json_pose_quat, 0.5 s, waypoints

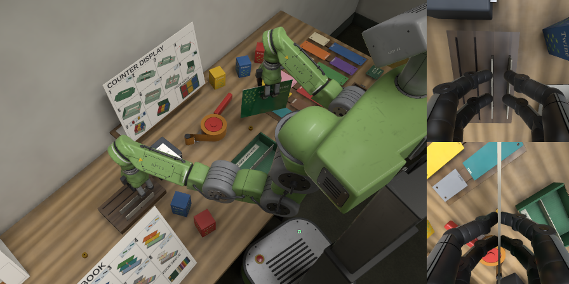R 499 -79 216, 0 0 -100, -96 29 0, 0, tips 18 -4 146, 18 7 145, -18 6 146, -18 -5 146. L 465 491 104, -1 -1 -100, -97 -25 1, 14, tips 18 15 146, 18 -15 146, -18 -15 146, -18 14 146. Base. Camera -158 577 1272, 46 -29 -84, -55 -84 -1
{"right": {"position": [0.499, -0.079, 0.216], "rotation": [0.001, -0.597, 0.802, 0.000], "gripper": 0.000, "thumb": [0.018, -0.004, 0.146], "index": [0.018, 0.007, 0.145], "middle": [-0.018, 0.006, 0.146], "ring": [-0.018, -0.005, 0.146]}, "left": {"position": [0.465, 0.491, 0.104], "rotation": [0.008, 0.792, -0.611, 0.002], "gripper": 0.014, "thumb": [0.018, 0.015, 0.146], "index": [0.018, -0.015, 0.146], "middle": [-0.018, -0.015, 0.146], "ring": [-0.018, 0.014, 0.146]}, "base": [0.000, 0.000, 0.000]}

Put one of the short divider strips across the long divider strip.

{"right": {"position": [0.500, -0.079, 0.216], "rotation": [0.001, -0.597, 0.802, -0.001], "thumb": [0.018, 0.018, 0.133], "index": [0.018, -0.024, 0.125], "middle": [-0.018, -0.023, 0.128], "ring": [-0.018, 0.022, 0.130]}, "left": {"position": [0.467, 0.529, 0.080], "rotation": [0.002, 0.792, -0.611, 0.000], "index": [0.018, -0.016, 0.147], "ring": [-0.018, 0.015, 0.146]}}
